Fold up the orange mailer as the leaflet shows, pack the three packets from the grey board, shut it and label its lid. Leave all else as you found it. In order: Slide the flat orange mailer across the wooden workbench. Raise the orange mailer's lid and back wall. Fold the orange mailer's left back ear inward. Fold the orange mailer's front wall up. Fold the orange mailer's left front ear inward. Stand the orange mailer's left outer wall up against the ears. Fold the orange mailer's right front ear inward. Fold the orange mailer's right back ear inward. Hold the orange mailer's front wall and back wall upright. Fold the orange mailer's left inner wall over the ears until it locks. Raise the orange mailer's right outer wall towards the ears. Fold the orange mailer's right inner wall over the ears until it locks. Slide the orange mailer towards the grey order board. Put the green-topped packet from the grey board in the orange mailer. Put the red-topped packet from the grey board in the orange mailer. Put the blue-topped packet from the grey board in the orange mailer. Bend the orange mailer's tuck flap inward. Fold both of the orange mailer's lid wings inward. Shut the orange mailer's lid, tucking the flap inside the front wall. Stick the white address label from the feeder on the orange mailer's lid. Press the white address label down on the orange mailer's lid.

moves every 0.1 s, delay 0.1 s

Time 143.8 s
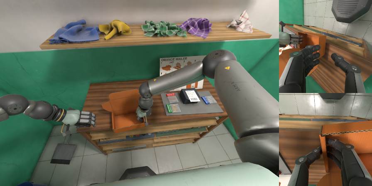C548 R506662347497599516402500479003t500488644i523508646m500509647r477509646e569548332 L429637320556582512420557482030t500525645i523477646m500477647r477477646e355550249 E493548

R497500513501507500500e491501501
R499499509501505500500e497502500
Re499501500
hold
hold
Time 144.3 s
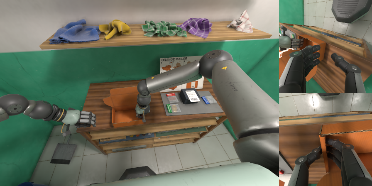C548 R505662351498599517401500488003t500488644i523508646m500509647r477509646e567549332 L430637320556582512420557482030t500525645i523477646m500477647r477477646e355551249 E493548

hold
L501499499
B501498500
B504488500
B510473500
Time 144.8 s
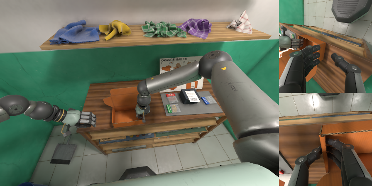C548 R505662352498599517401500488003t500488644i523508646m500509647r477509646e567549332 L430638320556582512420557482030t500525645i523477646m500477647r477477646e355550249 E493548

B515460500
B518452500
B518451500
B516456500
B512467500
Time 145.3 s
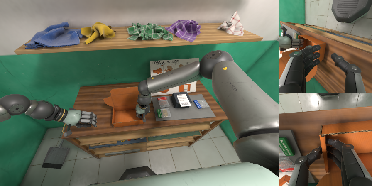C548 R505662351497599517401499488003t500488644i523508646m500509647r477509646e563549330 L429638320555583512419556482030t500525645i523477646m500477647r477477646e351550248 E493548

B507481500
Rt500530481i500482491m500480490
hold
hold
hold
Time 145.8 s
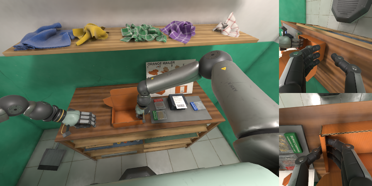C548 R505662351498599517401500488003t500488644i523508646m500509647r477509646e567549333 L429638320556582512420557481030t500525645i523477646m500477647r477477646e355550249 E493548

hold
hold
hold
hold
hold
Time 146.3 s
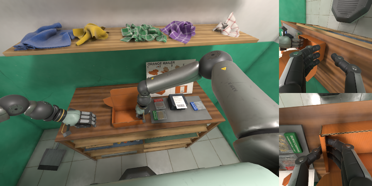C548 R505662351498599517401500488003t500488644i523508646m500509647r477509646e566549332 L429638320555582512420557482030t500525645i523477646m500477647r477477646e355550249 E493548

Rt500518492i500490496m500489496r500490496 L501499499
Rt500502500i500499500m500499500r500499500
Rt500499500i500501500m500501500r500501500
hold
Rt500500499i500501499m500501499r500501499
Rt500500499
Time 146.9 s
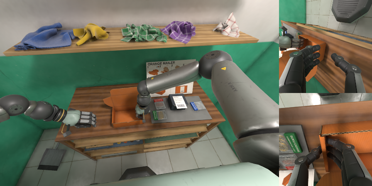C548 R505662351498598517401500488008t500485645i523510646m500510647r477511647e566549332 L430638320556582512420557482030t500525645i523477646m500477647r477477646e355550249 E493548

Rt500496499i500504500m500504500r500505500
Rt500491499i500511500m500511500r500509500
Rt500487499i500514500m500512500r500511500
Rt500487500i500514500m500513500r500512500
Rt500492501i500509501
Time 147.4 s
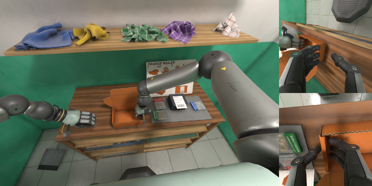C548 R505662351498598517401500488026t500477644i523521646m500520647r477520646e566549332 L430638320556582512420557482030t500525645i523477646m500477647r477477646e355550249 E493548

hold
hold
hold
Rr500501500
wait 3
R501492500497500500500
R501476500492499499500
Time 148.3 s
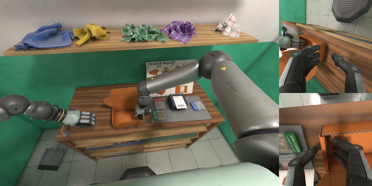C548 R505662351498598517401500488039t500471645i523527647m500527647r477527646e566549332 L430638320556582512420557482030t500525645i523477646m500477647r477477646e355550249 E493548

R503462500490497499500
R507457498490493498500
R513460496493486498500e507470495
R520467494497479498500e513472494
R525479495500473498500e519479493
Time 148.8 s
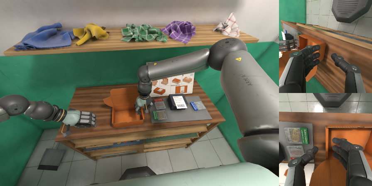C548 R508644351500600502403500475039t500471645i523527647m500527647r477527646e570536331 L430638320556582512420557482030t500525645i523477646m500477647r477477646e355550249 E493548

R526491498501469499500e516487494
R525501501501468498500e514492495
R525504503502466498500e514494495
R525504503502465499500e515493494
R525503502502465499500e517496494
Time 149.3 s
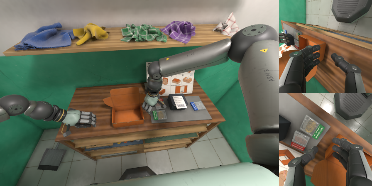C548 R521640350502600504432504426039t500471645i523527647m500527647r477527646e579529327 L430638320556582512420557482030t500525645i523477646m500477647r477477646e355550249 E493548

R524503502502466499500e523505494
R525504502501467499500e523509494
R524504502501469498500e523512494
R520503502502472499500e524515493
R514502501501480499500e518515495
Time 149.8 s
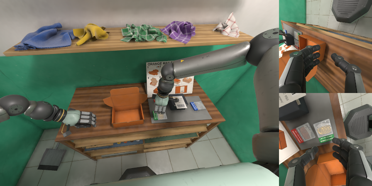C548 R534642352500600508490508401039t500471645i523527647m500527647r477527646e592531323 L429638320556582512420557482030t500525645i523477646m500477647r477477646e355550249 E493548

R507500499501491499500
hold
R500500499500500500500
hold
hold
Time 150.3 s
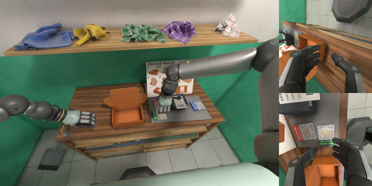C548 R537643352499600509508509401039t500471645i523527647m500527647r477527646e597534322 L429638320556582512420557482030t500525645i523477646m500477647r477477646e355550249 E493548

hold
hold
R501499500
hold
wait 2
R502513499498500500500
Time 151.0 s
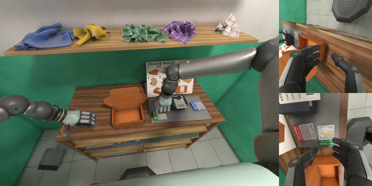C548 R537643353499600509508509401039t500471645i523527647m500527647r477527646e597534322 L430638320556582512420557482030t500525645i523477646m500477647r477477646e355550249 E493548

R504528499495500500500
R504535500495500499500
R504535500495500499500
R503530499
R502524499499500500500e499523503
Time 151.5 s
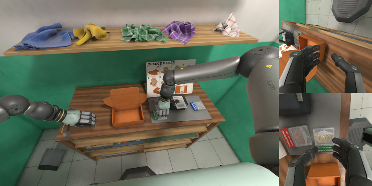C548 R539657353500600501508501400039t500471645i523527647m500527647r477527646e593543325 L429638320555582512420557481030t500525645i523477646m500477647r477477646e355550249 E493548

R501519499e499523501
R501517499e497516501
R500510499e497508501
Rt500501500e497500501
R501501499
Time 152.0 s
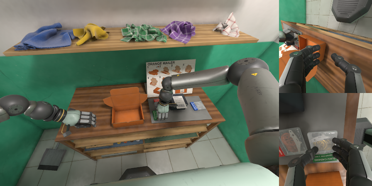C548 R539667353500600500508500400038t500471645i523527647m500527647r477527646e592552326 L429638320555582512420557482030t500525645i523477646m500477647r477477646e355550249 E493548

hold
Rt500502500i500498500m500498500r500499500
R501501499t500505500i500494500m500495500r500496500
R501502499t500505500
R501502499t500505500i500494500m500495500r500496500
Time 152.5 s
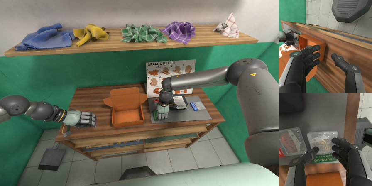C548 R539668353501600500508500400034t500473645i523525647m500524647r477525646e592552326 L430638320556582512420557482030t500525645i523477646m500477647r477477646e355551249 E493548

Rt500506500i500494500m500495500r500496500
R501503499i500494500m500495500r500496500
Rt500506500i500494500m500495500r500496500
Rt500506500i500494500m500495500r500496501
Rt500506500i500494500m500495500r500496501
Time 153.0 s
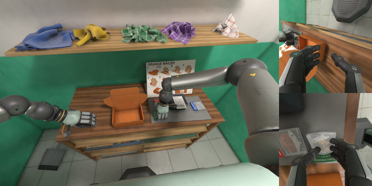C548 R539668353501600500508500400023t500478645i523519647m500519647r477521646e592552326 L430638321556582512420557482030t500525645i523477646m500477647r477477646e355551250 E493548

Rt500501499i500493499m500494500r500495500
Ri500493499r500494499
Ri500493499m500494499r500493499
R501503500500500501500i500494500m500493500
Ri500494500r500495500
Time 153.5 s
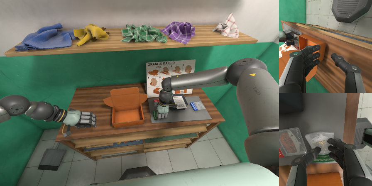C548 R539668353501600500508500400018t500478645i523513647m500514647r477515647e592552326 L430638321556582512420557482030t500525645i523477646m500477647r477477646e355551250 E493548

Rt500501500i500494500m500494500r500495500
Ri500493499r500495500
Ri500493499m500498499r500494500
Rt500501500i500493499r500494500
R501502500i500493499r500494499
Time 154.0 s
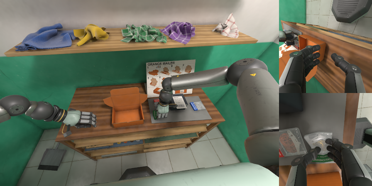C548 R539668353500600500508500400015t500478645i523507647m500511647r477511647e592552326 L430638321556582512420557482030t500525645i523477646m500477647r477477646e355551250 E493548

Ri500493499r500499499
Rt500503499i500498499m500498499r500498499
R500503500t500507498i500497498m500496499r500496498
Rt500510497i500496498m500494498r500494498
Ri500496498
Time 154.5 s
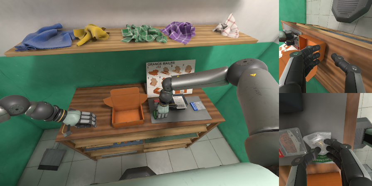C548 R539668353500600500508500400012t500479645i523504646m500509646r477508646e592552326 L430638321556582512420557482030t500525645i523477646m500477647r477477646e355551250 E493548

hold
Rt500507498i500497499
R501502499i500497499r500497499
Rm500497499
Ri500497499
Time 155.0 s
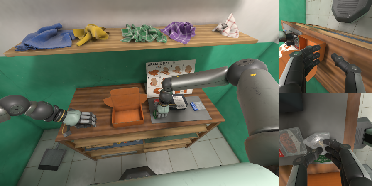C548 R539668353500600500508500400005t500484644i523502646m500506646r477505645e592552326 L430638321556582512420557482030t500525645i523477646m500477647r477477646e355551250 E493548

hold
R501502499m500497499
hold
hold
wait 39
R501492499
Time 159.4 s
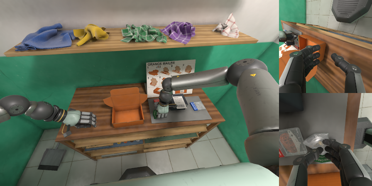C548 R539668353500600500508500400003t500485643i523501645m500506645r477504645e592552326 L430638321556582512420557482030t500525645i523477646m500477647r477477646e355551250 E493548

R501481499
R501470500502500500500t500504499r500498500
R501462499504500500500i500497499m500497500r500498500
R501454498505500501500
R500452498505501501500t500504499
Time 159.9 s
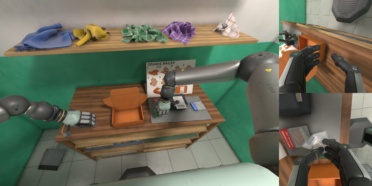C548 R539654353500600504508504400000t500487643i523500645m500505646r477502645e596546324 L430638320556582512420557482030t500525645i523477646m500477647r477477646e355551249 E493548

R496459498504507501500m500497499r500499500
R490470498503514501500i500497500m500497499r500499500e494485500
R483484498501523501500r500498500e485492506
R477496496498530501500t500504499m500496499e476501512
R474500495497535501500t500505499i500497499e472506514
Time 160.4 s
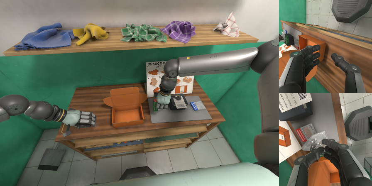C548 R533637352500600510482510402000t500487643i523498646m500504646r477500645e597535322 L429638321555582512420557482030t500525645i523477646m500477647r477477646e355550249 E493548

R473500495498536502500r500499500e474506512
R475501495498535502500m500494498r500499500e474502510
R475501495498535502500t500505498r500498500e472498509
R473501496498535502500e474501508
R469501496499534502500e470502508
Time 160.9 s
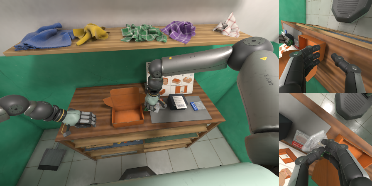C548 R518638350502600504424504435000t500489643i523497645m500505647r477498645e583537328 L430638320555582512420557482030t500525645i523477646m500477647r477477646e355550249 E493548

R462503496501527503500m500493497e466498507
R454505497503519504500
R451506498505511503500
R451505498507506503500
R451505499507504503500
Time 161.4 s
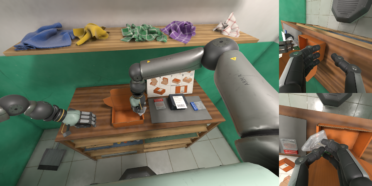C548 R494640349499600508405501468000t500489643i523497645m500505647r477497645e564538332 L430638320556582512420557482030t500525645i523477646m500477647r477477646e355550249 E493548

R452507498507503503500e457509499
R457510499506503503500e460510497
R465515499505503503500
R480526500
R493535501502500501500
